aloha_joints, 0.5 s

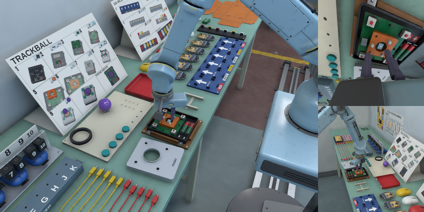R joints -18 47 -2 113 -3 23 68, 509 138 56, 0 0 -100, -86 -51 0, 29. Torso joints 579. Camera 218 753 680, 34 -68 -65, -90 -44 0
[-0.318, 0.822, -0.027, 1.971, -0.051, 0.405, 1.187, 0.40, 0.579]

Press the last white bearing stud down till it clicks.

[-0.355, 0.827, -0.033, 1.954, -0.044, 0.420, 1.207, 0.40, 0.579]
